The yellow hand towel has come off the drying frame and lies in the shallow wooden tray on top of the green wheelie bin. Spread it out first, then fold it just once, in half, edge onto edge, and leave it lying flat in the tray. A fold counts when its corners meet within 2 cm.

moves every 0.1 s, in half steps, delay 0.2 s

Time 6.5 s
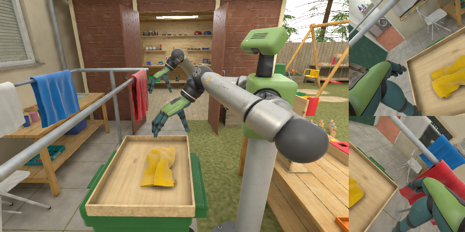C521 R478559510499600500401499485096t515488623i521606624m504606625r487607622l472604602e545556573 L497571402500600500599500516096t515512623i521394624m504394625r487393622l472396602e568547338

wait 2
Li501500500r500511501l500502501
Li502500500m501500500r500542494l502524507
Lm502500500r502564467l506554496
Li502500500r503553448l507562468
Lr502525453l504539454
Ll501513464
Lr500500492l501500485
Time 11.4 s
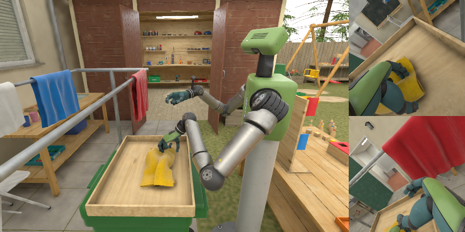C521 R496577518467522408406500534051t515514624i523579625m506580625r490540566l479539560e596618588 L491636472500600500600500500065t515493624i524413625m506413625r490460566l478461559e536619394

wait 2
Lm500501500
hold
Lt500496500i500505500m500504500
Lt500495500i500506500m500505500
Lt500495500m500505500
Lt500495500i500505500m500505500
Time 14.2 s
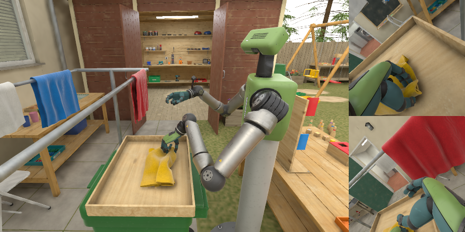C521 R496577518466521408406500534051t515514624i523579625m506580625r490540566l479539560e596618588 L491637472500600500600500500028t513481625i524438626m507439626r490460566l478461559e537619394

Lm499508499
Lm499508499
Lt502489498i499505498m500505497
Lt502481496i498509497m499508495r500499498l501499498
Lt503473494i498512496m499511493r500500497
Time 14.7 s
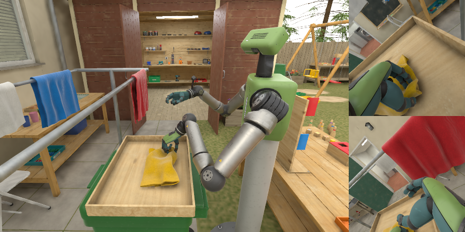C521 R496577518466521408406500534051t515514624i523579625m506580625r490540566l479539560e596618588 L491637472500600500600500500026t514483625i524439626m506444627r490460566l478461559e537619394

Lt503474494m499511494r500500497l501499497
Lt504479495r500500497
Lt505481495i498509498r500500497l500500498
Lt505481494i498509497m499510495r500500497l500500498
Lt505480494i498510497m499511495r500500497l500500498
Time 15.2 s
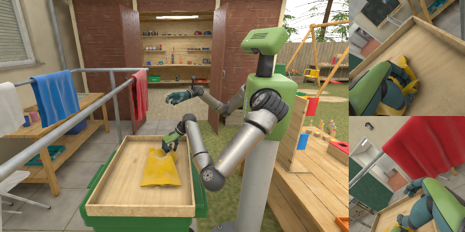C521 R496577518466521408406500534051t515514624i523579625m506580625r490540566l479539560e596618588 L491637472500600500600500500012t511473624i524444624m507447625r490460563l479460556e537619394

Lt505479494m498512495l500499498
Lr500499497l500499498
Li498510497l500499498
Lm500511495r500499498l500499498
L500498500m501511495r500499498l500499498
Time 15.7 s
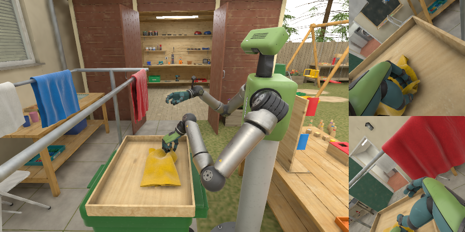C521 R496577518466521408406500534051t515514624i523579625m506580625r490540566l479539560e596618588 L491637472500600500600500500010t511472624i524446625m505449625r490460559l478459553e537619394

L497490497t506478494
L494478495500502500500i498509497m501511495r499499499
L490458493499504502500t506477494r499498499
L484440491500506504500i497510496m501512494
L479422488500508504500
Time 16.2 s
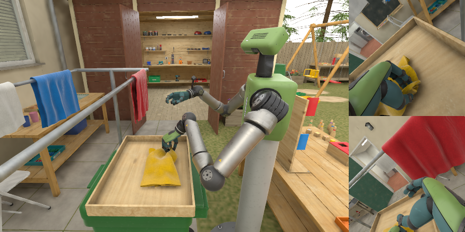C521 R496577518466521408406500534051t515514624i523579625m506580625r490540566l479539560e596618588 L491634471500600500600500499009t511472624i524447625m504450626r490458556l478458551e536619394

L476408485501510503500t506477493e461458498
L476400485501510503500e459452499
L474398484500510504500e460450502
L476394485500510504500e457434494
L480394486500510504500e453408479
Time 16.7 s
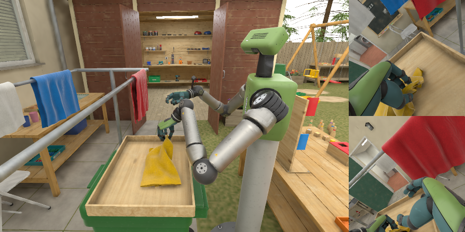C521 R496577518466521408406500534051t515514624i523579625m506580625r490540566l479539560e596618588 L485613468497600501600503491008t511472624i523448625m502450626r490457556l478458551e527609393

L483396488500510504500e458394468
L487394490500510504500e466388469
L488392492500512504500e474386471
L492392494500512504500e484386473
L492394494501510503500e491388476
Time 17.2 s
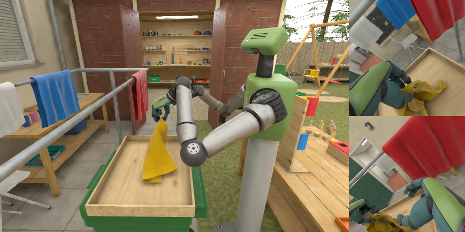C521 R496577518466521408406500535051t515514624i523579625m506580625r490540566l479539560e596618588 L480583464492600501598508481008t511472624i523447625m502450626r490457556l478458551e516585388

L494394495501510503500e494406489
L493392497502510505500e500416496
L493390497502510505500e502422501
L492390494502512505500e500434511
L491392496500512504500e504432511
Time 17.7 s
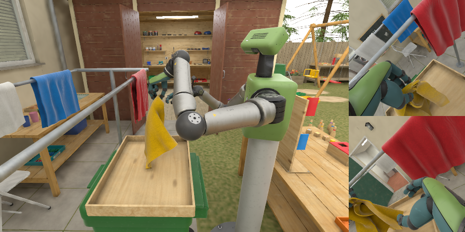C521 R496577518466521408406500534051t515514624i523579625m506580625r490540566l479539560e596618588 L478554463489599503595511471008t512471624i523447625m502450626r490457556l478458551e513557384

L492396494500510504500e507428508
L494402495501510507500e507440514
L495416498502508505500e503454519
L495434498500506504500
L496454498
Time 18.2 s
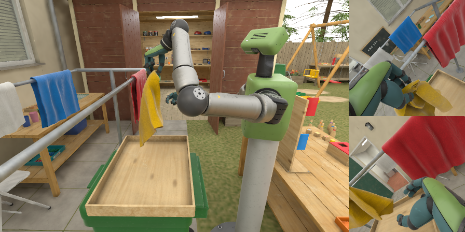C521 R496577518466521408406500534051t515514624i523579625m506580625r490540566l479539560e596618588 L476525462485599505591516461008t512471624i523447625m502450626r490457556l478458551e514538386

L499472497499502502500
L500488500
L500496500
hold
hold
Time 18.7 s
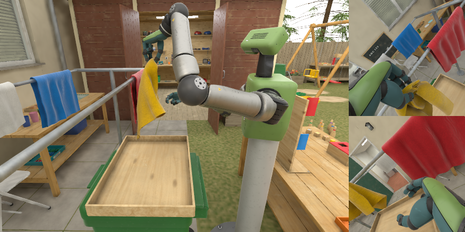C521 R496577518466521408406500534051t515514624i523579625m506580625r490540566l479539560e596618588 L475514462484599505589517458007t513471624i523447625m502450626r490457556l478458551e515532390

hold
hold
hold
hold
hold
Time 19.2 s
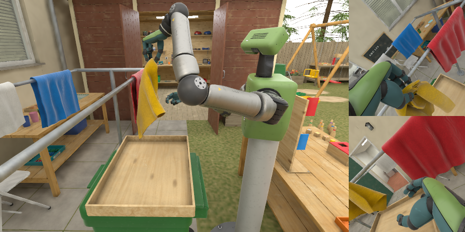C521 R496577518466521408406500534051t515514624i523579625m506580625r490540566l479539560e596618588 L475514461484598505589517458007t513471624i523447625m502450626r490457556l478458551e515532390

hold
hold
hold
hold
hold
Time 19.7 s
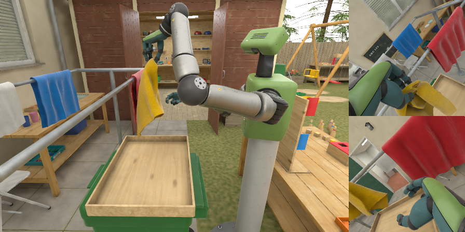C521 R496577518466521408406500534051t515514624i523579625m506580625r490540566l479539560e596618588 L475514461484598505589517458007t513471624i523447625m502450626r490457556l478458551e515532390

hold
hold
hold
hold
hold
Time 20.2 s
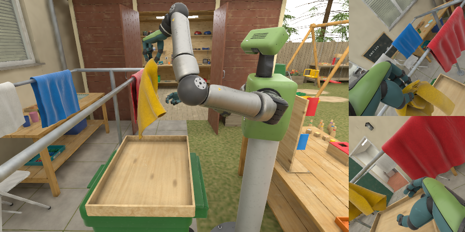C521 R496577518466521408406500534051t515514624i523579625m506580625r490540566l479539560e596618588 L475514461484598505589517458007t513471624i523447625m502450626r490457556l478458551e515532390

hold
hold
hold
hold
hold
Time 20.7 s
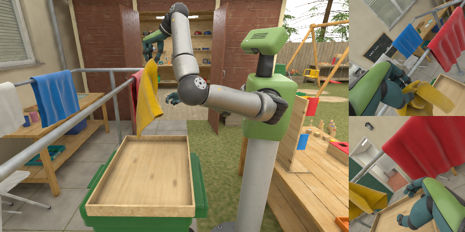C521 R496577518466521408406500534051t515514624i523579625m506580625r490540566l479539560e596618588 L475514461484598505589517458007t513471624i523447625m502450626r490457556l478458551e515532390

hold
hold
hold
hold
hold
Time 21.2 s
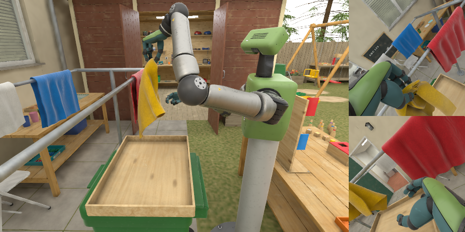C521 R496577518466521408406500534051t515514624i523579625m506580625r490540566l479539560e596618588 L475514461484598505589517458007t513471624i523447625m502450626r490457556l478458551e515532390

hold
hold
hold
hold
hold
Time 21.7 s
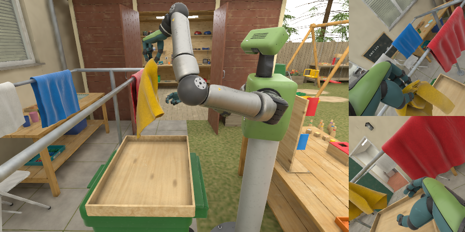C521 R496577518466521408406500534051t515514624i523579625m506580625r490540566l479539560e596618588 L475514461484598505589517458007t513471624i523447625m502450626r490457556l478458551e515532390

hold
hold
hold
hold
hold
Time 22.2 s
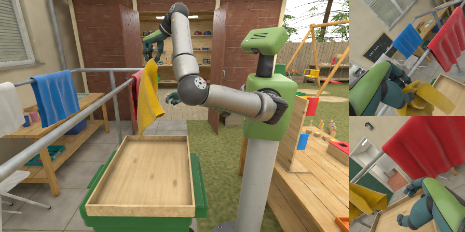C521 R496577518466521408406500534051t515514624i523579625m506580625r490540566l479539560e596618588 L475514461484598505589517458007t513471624i523447625m502450626r490457556l478458551e515532390

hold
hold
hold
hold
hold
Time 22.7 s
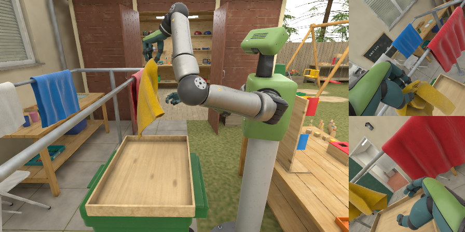C521 R496577518466521408406500534051t515514624i523579625m506580625r490540566l479539560e596618588 L475514461484598505589517458007t513471624i523447625m502450626r490457556l478458551e515532390

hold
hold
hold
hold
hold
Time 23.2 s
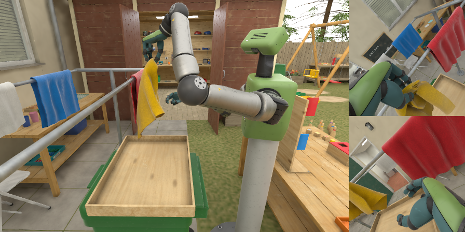C521 R496577518466521408406500534051t515514624i523579625m506580625r490540566l479539560e596618588 L475514461484598505589517458007t513471624i523447625m502450626r490457556l478458551e515532390

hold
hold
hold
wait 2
R497500488497500501500
R490498474495500502500
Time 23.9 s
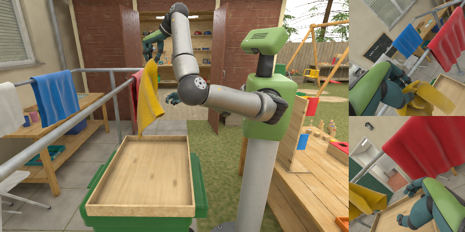C521 R496577518466521408406500534051t515514624i523579625m506580625r490540566l479539560e596618588 L475514461484598505589517458007t513471624i523447625m502450626r490457556l478458551e515532390

R484498453492500503500
R476496436489498504500
R471494423488498503500
R469492413485500504500
R470494412487500505500
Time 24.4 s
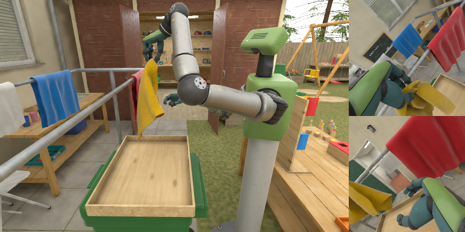C521 R493576509467515407406500534051t515514624i523579625m506580625r490540566l479539560e590623579 L475514462484598505589517458007t513471624i523447625m502450626r490457556l478458551e515532390

R472494412487500505500e462520419
R474494418488500503500e467510432
R479496425490500502500e469500453
R486498434495500502500e471490476
R491498441e471486487
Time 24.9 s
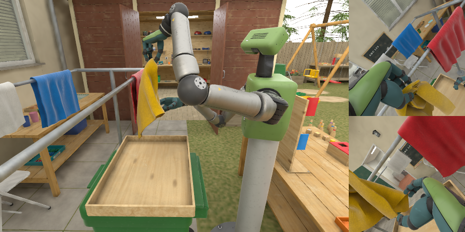C521 R484574485467502406406500533051t515514624i523579625m506580625r490540566l479539560e579629558 L475514461484599505589517458007t513471624i523447625m502450626r490457556l478458551e515532390

R495500447e475488487
R496500454e481494478
R497500468
R498498479
R500500489
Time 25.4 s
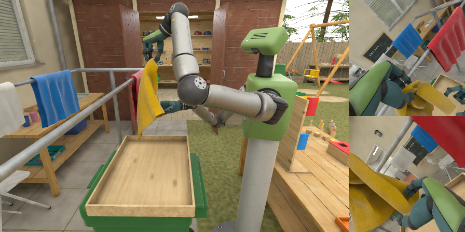C521 R482573470467500406406500533051t515514624i523579625m506580625r490540566l479539560e572626552 L475514461484598505589517458007t513471624i523447625m502450626r490457556l478458551e515532390

hold
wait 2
Rt500504500i500497500m500497500
Rt500505500i500495500m500496500
Rm500496500
Rt500504500i500495500m500496500
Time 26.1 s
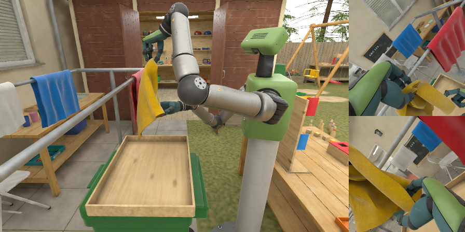C521 R482573467467500406406500533050t515514624i523579625m506580625r490540566l479539560e571627549 L475514461484598505589517458007t513471624i523447625m502450626r490457556l478458551e515532390

Rt500504500i500495500m500496500
Ri500495500m500496500
Rt500503500i500495500m500496500
Rt500503500i500495500m500496500
Rt500503500i500495500m500496500
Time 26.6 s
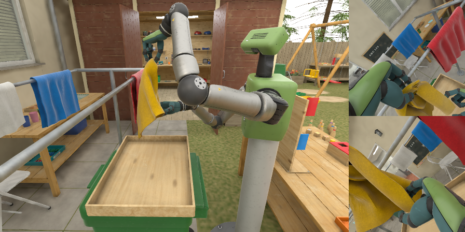C521 R482573467467500406406500533036t515521624i523571625m506573625r490540566l479539560e571627549 L475514461484598505589517458007t513471624i523447625m502450626r490457556l478458551e515532390

Rt500503500i500495500m500496500
Rt500503500i500495500m500496500
Rt500504500i500495500m500496500
Rt500504500i500495500m500496500
Rt500504500i500495500m500496500
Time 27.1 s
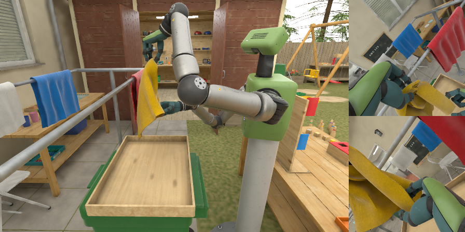C521 R482573467467500406406500533026t515525624i523564625m506567625r490540566l479539560e571627549 L475514461484598505589517458007t513471624i523447625m502450626r490457556l478458551e515532390

Rt500504500i500495500m500496500
Rt500504500i500495500m500496500
Rt500504500i500495500m500496500
Rt500504500i500494500m500496500
Rt500504500i500494499m500496500
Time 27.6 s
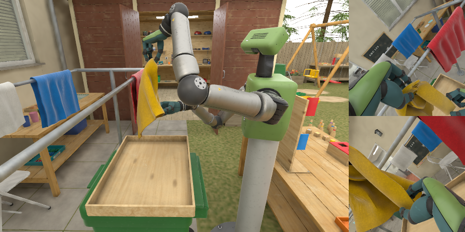C521 R482573467467500406406500533013t515531624i524556626m506561625r490540566l479539560e571627549 L475514461484598505589517458007t513471624i523447625m502450626r490457556l478458551e515532390

Rt500504500i500494499m500496500
Rt500504500i500495499m501496500
Rt500505500m500496500
Rt500507500m500495500
Rt500502499m500494500
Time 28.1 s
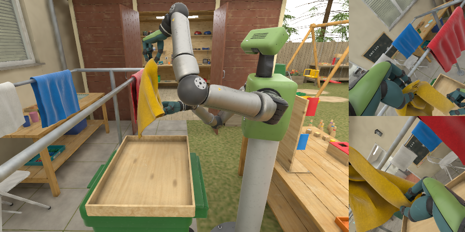C521 R482573467467500406406500533004t515534625i525550626m506556625r490540566l479539560e571627549 L475514461484598505589517458007t513471624i523447625m502450626r490457556l478458551e515532390

Ri499498499m500494499
Rt500505499
Rt501516496i498496498m499496497r500500499l500500499
Rt502523493i497492497m499494495r500500497l500500497
Rt502527491i496488496m499490494l501500497
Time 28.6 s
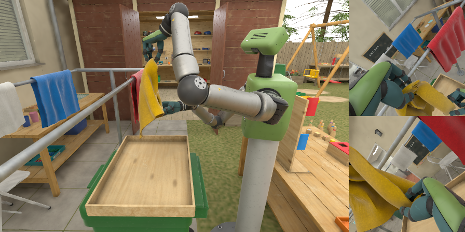C521 R482573467467500406406500533003t515533625i525550625m506551626r490540566l479539560e571627549 L475514461484598505589517458007t513471624i523447625m502450626r490457556l478458551e515532390

Rr500500497
Rt502525491m499490495r500500497l501501497
Rt502526490i495488495m498489494
Rr500500497
Rr500500497l500500498
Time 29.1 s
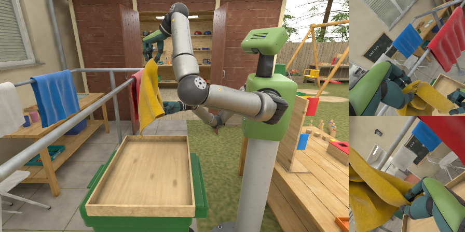C521 R482573467467500406406500533001t516536626i526550626m507552626r490540562l479539556e571627549 L475514461484598505589517458007t513471624i523447625m502450626r490457556l478458551e515532390

Rl500500498
Rr500501497l500500498
Rl500501498
L501502498
R499494502502502501500r500501499 L501506492504500500500
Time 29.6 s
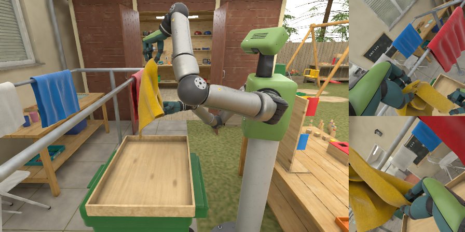C521 R482573467467500406406500533001t515535626i525550625m504552626r490540558l479540553e571627549 L475514461484598505589517458007t513471624i523447625m502450626r490457556l478458551e515532390

R498486504504504500500l500501499 L502512481507498499500
R498476504505506498500r499501499e477480507 L503524464512496499500
R498468505509510495500r499501499e466466517 L503534451516494498500
R494458508513514495500e453454521 L505544436521492496500
R493452510515516496500r500501499e447444520 L507550426524492495500
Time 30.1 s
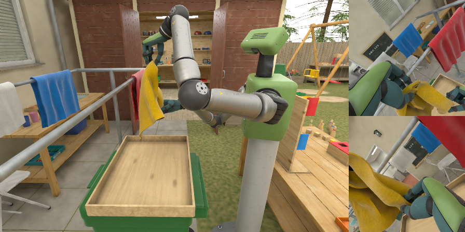C521 R481570468465502407406500535001t514535626i525550625m504552626r490542556l478541551e569625550 L476517458484598510590519461007t512471624i523447625m502450626r490457556l478458551e516536385

R493446510518516495500e443432520 L507556417527490494500
R493444510518518495500r500501500e442424517 L507560416528490495500
R493444510518518495500e442414516 L507562416528490495500
R493442510516518494500e447410511 L508562418528488495500
R492442512517520492500e452416498 L508562433529488493500
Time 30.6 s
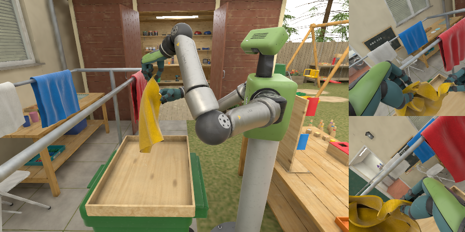C521 R479558470452517414413498549001t514535626i525550625m504552626r490543556l478542550e555609555 L477531438486594531594523474007t512471624i523447625m502450626r490457556l478458551e529553361

R495446511516518494500 L508556449527490494500
R498470505510510498500 L503530473516494498500
L501508492e514510493
R497500501 Le486522507
Le480526511
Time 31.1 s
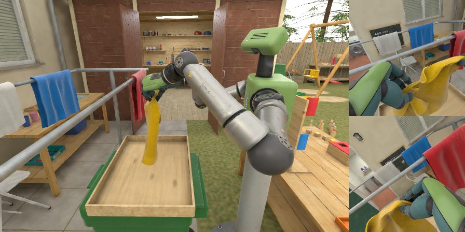C521 R478545473440531426421495561000t514535626i525550625m504552626r490543556l478542550e544590555 L479545423485585551596524488007t511471624i523447625m502450626r490457556l478458551e557558341

L500498500e479528512
Le476532515
L499500502e469538519
Le464544526
Le462546531
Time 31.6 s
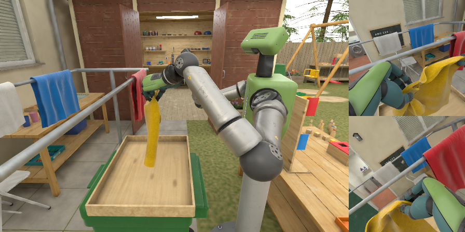C521 R477545473440531426421495561000t514535626i525550625m504552626r490543556l478542550e544590555 L479545423485585551596524488007t511471624i523447625m502450626r490457556l478458551e552565344

R500496500503500499500 L500504500500500500500e466548531
R498478504508506497500 L502524495510496498500t505487497i500501499m504502497r500501502l500501501e497556516
R494456508513514495500 L507546490521492496500t504503500i501485501m504487500r500502506l501502505e529572504
R494444508516518494500e471412491 L510560493528490497500t503514500i501472501m503473500r500501506l501503506e541588507
R491440509519520493500e474386504 L509566504530490496500t502517500i500477499m502478499r500502508l501502507e541600521
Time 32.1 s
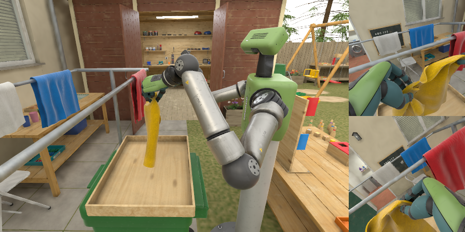C521 R477543474439533428422494563001t514535626i525550625m504552626r490543556l478542550e543587554 L479547423485583554597524490008t512471624i523447625m502450626r490457556l478458551e545579350

R492436514520522494500e482370505 L509570513531488494500t501515500i500484499m501481499e543602531
R492434512520522494500e492368503 L510572516534488493500t500506500i500496499l500500502e552596530
R492432512520522494500e502368496 L511574520534488493500t500501500m500496500l500500501
R491432511520522494500e509372489 L511574525533486495500r500500501
R491432511521522492500e519374482 L511576529535486496500t500499500
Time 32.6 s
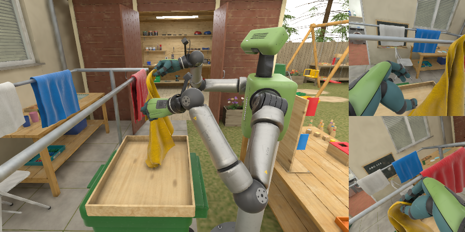C521 R474527477430548447435486575000t514536626i525550625m504552626r490543556l478542550e537557554 L481565425481565574598520507053t515488624i524419625m506421625r490460565l479461559e558605356

R490430513521522492500e527378475 L512578532536488494500
R490430513521522492500e533386467 L512576532536488494500
R491436511519522493500e537398462 L510572531533486495500
R491442509518518495500e538414460 L510564526528488495500
R494450508515514496500e533432462 L507554523524492495500
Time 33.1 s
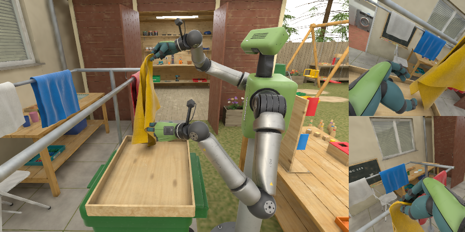C521 R471510482425561473450475583000t514536625i525550625m504552626r490543556l478542550e543523548 L484585433474539588596509525052t515487624i524420625m506420625r490460566l478461559e577630375

R495464506511512496500e525454470 L503540517517494497500
R497478503507508499500e517470477 L504526511512496499500
R497488501504504500500e510482487 L502514505
L501506503503498499500
hold
